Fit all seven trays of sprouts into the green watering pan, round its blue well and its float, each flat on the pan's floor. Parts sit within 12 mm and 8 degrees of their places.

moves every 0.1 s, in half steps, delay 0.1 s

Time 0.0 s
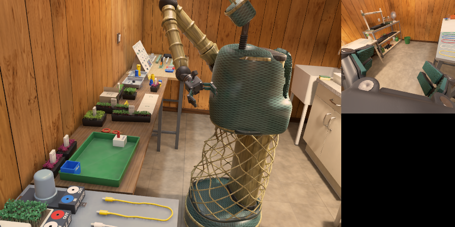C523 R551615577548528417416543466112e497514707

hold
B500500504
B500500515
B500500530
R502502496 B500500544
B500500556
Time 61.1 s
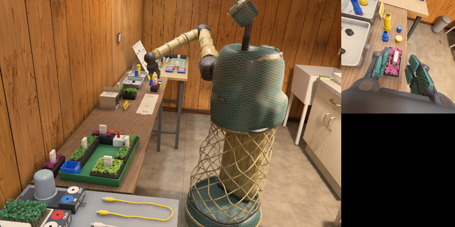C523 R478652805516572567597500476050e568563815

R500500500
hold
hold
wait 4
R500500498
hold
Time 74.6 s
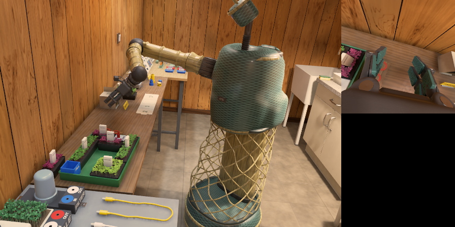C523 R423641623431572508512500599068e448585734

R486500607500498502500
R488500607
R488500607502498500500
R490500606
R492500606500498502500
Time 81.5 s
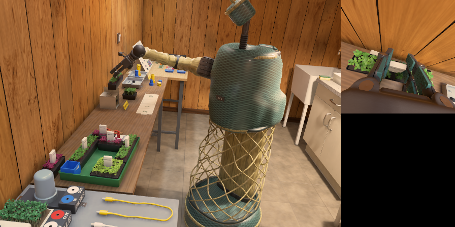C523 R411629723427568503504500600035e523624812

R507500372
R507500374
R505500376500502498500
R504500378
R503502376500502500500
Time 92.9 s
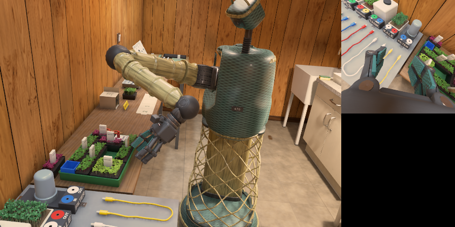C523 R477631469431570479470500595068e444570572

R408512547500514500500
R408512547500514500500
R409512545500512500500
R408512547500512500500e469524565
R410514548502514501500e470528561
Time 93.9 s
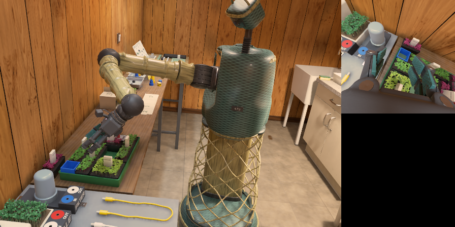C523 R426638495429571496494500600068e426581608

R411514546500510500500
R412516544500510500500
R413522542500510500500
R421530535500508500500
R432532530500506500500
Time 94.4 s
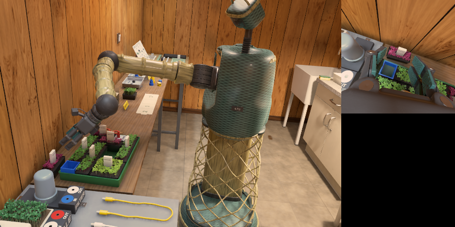C523 R400644507430571503504500600068e422587622

R448530522500504500500
R460526515499504502500
R473520508e498514508
R484514505e498514508
R491508504
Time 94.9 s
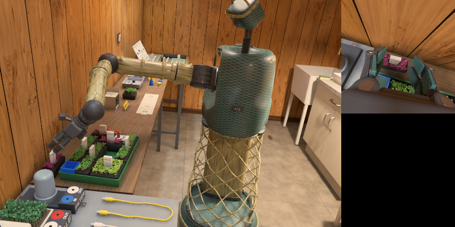C523 R388652512430571505507500600068e421591627

R496502503
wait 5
R503498499
hold
hold
hold
R489514494500498500488
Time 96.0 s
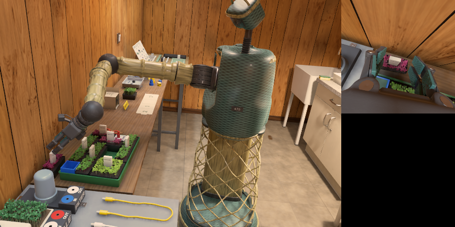C523 R387653512430571505507500600068e421592628

R478530491500494500500
R474540493500494500500
R476540499500496500500
R482532500
R489522499
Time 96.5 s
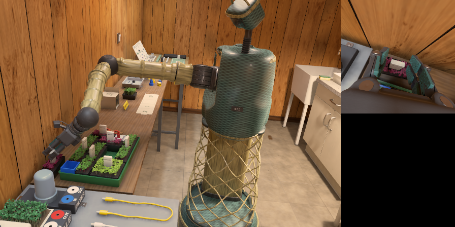C523 R381661511430571503504500600056e421594627

R497510501
R502500501
hold
R503496499500500500473
R503498499
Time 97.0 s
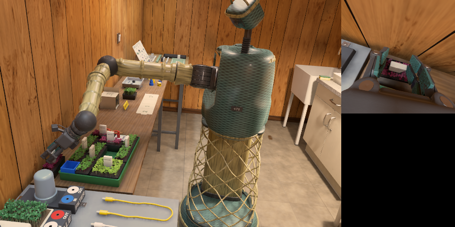C523 R380664511430571503504500600056e421594626

hold
hold
hold
hold
hold
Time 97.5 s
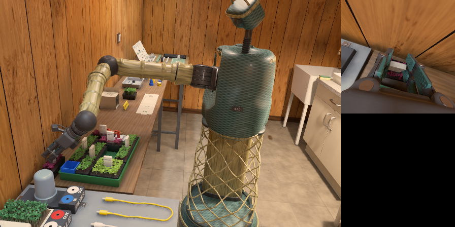C523 R380664511430571503504500600035e421594626

R502500501500500500490
hold
hold
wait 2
R500482500
R500462500
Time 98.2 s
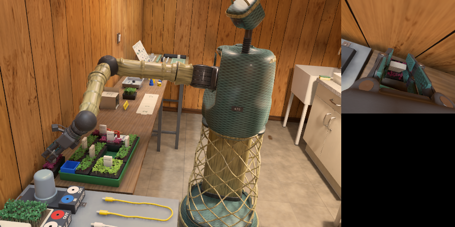C523 R380664511430571503504500600035e421594626

R503440499
R504422500
R507404499
R514396503
R534400513
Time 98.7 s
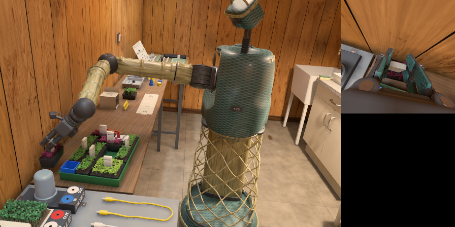C523 R380647511430571503503500600035e421591629

R558414523
R580442533499504502500
R594470540500506500500
R600488545502506501500
R602496546503506499500
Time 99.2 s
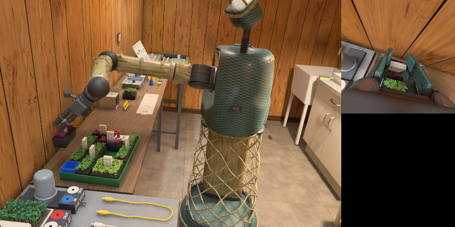C523 R395629518430571503505501600035e421589635

R600502545501508498500
R598504546501508498500
R595508547503506499500
R589516546501506498500
R572536540501506498500e498514499
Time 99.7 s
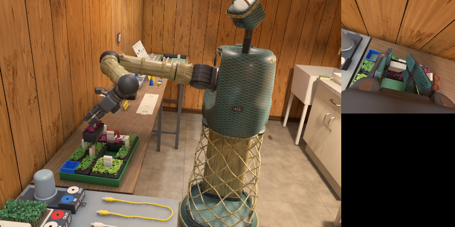C523 R423628531430571507510500599035e421590639

R557550530
R538554518
R522550509500502500500
R510540503
R504528500
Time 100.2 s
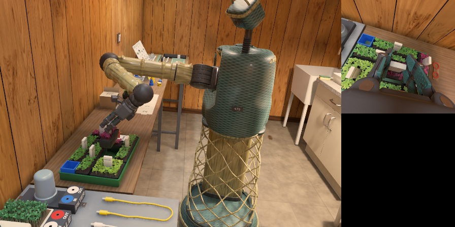C523 R436640538430571509513500599035e420593639

R503514499
R502504501
R502500501
hold
hold
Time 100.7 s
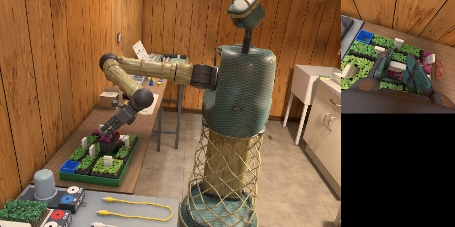C523 R437645538431571509513500599035e420594639

hold
R504508497
R505520494
R504524493
R503524495501498498500
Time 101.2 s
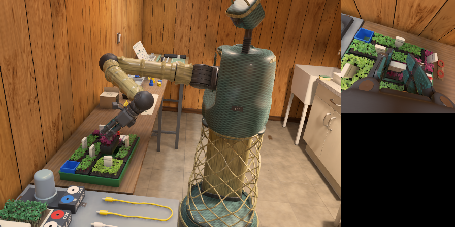C523 R437648537431571509513500599035e420594637

R503526499
R502526501
R503528499
R503532499
R502532501
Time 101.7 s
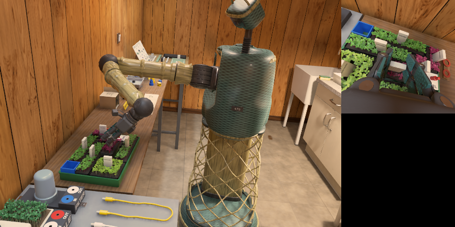C523 R437656536431572509513500599035e420595636

R502528501
R502522501
R502514501
R502506501
hold
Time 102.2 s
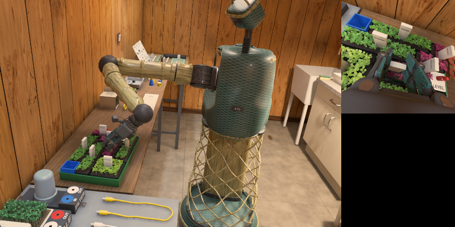C523 R437662536431572509513500599035e420596635

hold
hold
R502498501499500502518
hold
hold
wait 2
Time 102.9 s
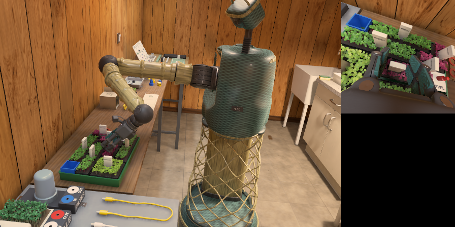C523 R437662536431571509513500599054e420596635

hold
R507482499
R512460499
R518440500
R521428499502500501526
R520438506
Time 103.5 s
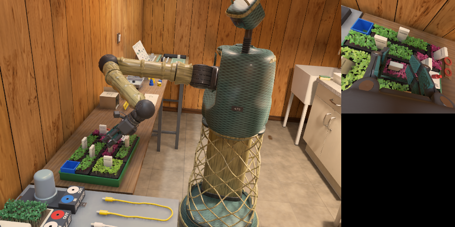C523 R439655536431572508512500599054e420594635

R518456509
R519466512
R518466514
R518466514e502480505
R519466516e505460507
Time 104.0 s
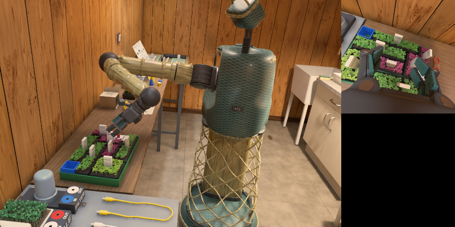C523 R444642539431571509512500599080e421591636

R523468521e504460509
R526468525e505458512
R525470526e507458513
R523472525e506464514
R527468530e507458517
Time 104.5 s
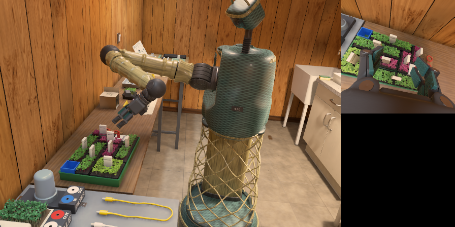C523 R450634545430571509512500599080e422581639

R530466534e510450519
R532466535e510454519
R527470530e510462516
R521476525e509468514
R516482517e506476510
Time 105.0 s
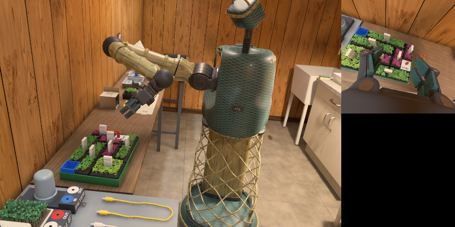C523 R457625554430571509512500599080e425570644

R511488510e503484506
R506494505e503490504
hold
hold
hold
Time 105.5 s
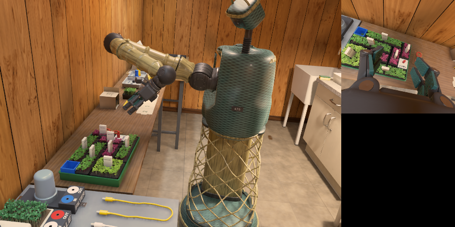C523 R460622557430571509513500599080e426567645

hold
hold
hold
hold
hold
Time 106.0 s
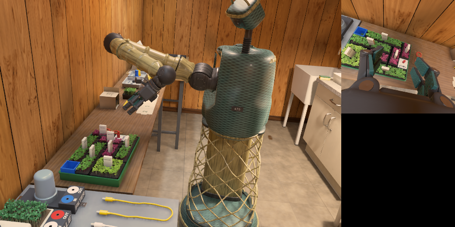C523 R459622556430571509513500599080e426567645

hold
